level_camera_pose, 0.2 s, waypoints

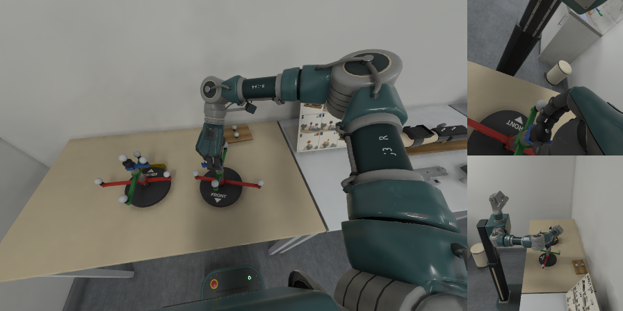R -53 442 314, 2 100 1, -23 2 -97, 22, tips 13 26 124, 24 63 125, 6 63 125, -10 43 56, -22 42 51. Base. Head -8 52. Camera 629, 0 79 61, 100 0 0
R487610329502600501477502403022t500500500i500500500m500500500r500500500l500500500 B500500500 E500500

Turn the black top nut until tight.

R487610328500600501430501428007t504519495i499494497m501495497
